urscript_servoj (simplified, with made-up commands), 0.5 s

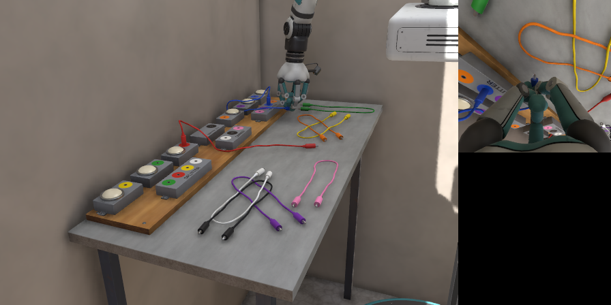R joints 34 56 101 16 24 -138, 499 -261 52, 6 9 -99, 0 100 9, 21, tips 0 21 114, -5 5 130, 9 8 143, 15 -17 85, -10 -6 143. Torso joints 884. Base. Camera 78 1074 473, 41 -83 -38, -91 -42 -5
servoj([0.5924, 0.9696, 1.7646, 0.2738, 0.4229, -2.4130])
rq_move(221)
set_thumb([0.000, 0.021, 0.114])
set_index([-0.005, 0.005, 0.130])
set_middle([0.009, 0.008, 0.143])
set_ring([0.015, -0.017, 0.085])
set_little([-0.010, -0.006, 0.143])
set_torso([0.884])
set_base([0.000, 0.000, 0.0000])

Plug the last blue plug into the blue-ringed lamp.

servoj([0.5097, 0.8733, 1.8689, 0.2891, 0.5066, -1.6993])
rq_move(227)
set_thumb([0.000, 0.025, 0.109])
set_index([-0.013, 0.004, 0.122])
set_middle([-0.003, -0.002, 0.133])
set_ring([0.012, -0.017, 0.093])
set_little([0.003, 0.001, 0.134])
